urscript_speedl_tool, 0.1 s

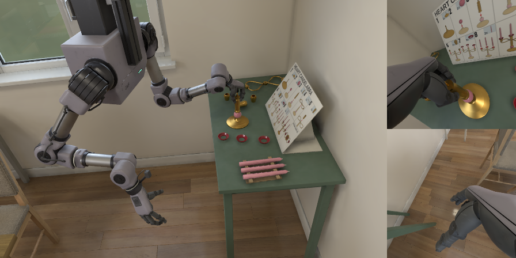R -226 963 736, 50 75 43, 2 48 -87, 96, tips 15 -12 123, 26 105 124, 5 106 125, -16 106 122, -40 102 103. L 143 883 1329, -1 100 0, -81 -1 -59, 21, tips 15 -29 124, 22 -65 125, 5 -64 125, -11 -40 65, -27 -38 58. Base. Camera 1033, -6 62 78, 99 10 0

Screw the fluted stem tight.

speedl(in_tool([0.000, 0.000, 0.000, 0.00, 0.00, 0.00]), a=5) # right
rq_move(0) # right
set_thumb([0.000, 0.000, 0.000]) # right
set_index([0.000, 0.000, 0.000]) # right
set_middle([0.000, 0.000, 0.000]) # right
set_ring([0.000, 0.000, 0.000]) # right
set_little([0.000, 0.000, 0.000]) # right
speedl(in_tool([0.001, -0.004, 0.005, 0.01, -0.01, 1.82]), a=5) # left
rq_move(239) # left
set_thumb([0.000, 0.000, 0.000]) # left
set_index([0.000, 0.011, 0.002]) # left
set_middle([0.000, 0.009, -0.008]) # left
set_ring([0.000, 0.000, -0.014]) # left
set_little([0.000, 0.000, -0.014]) # left
set_base([0.000, 0.000, 0.00])
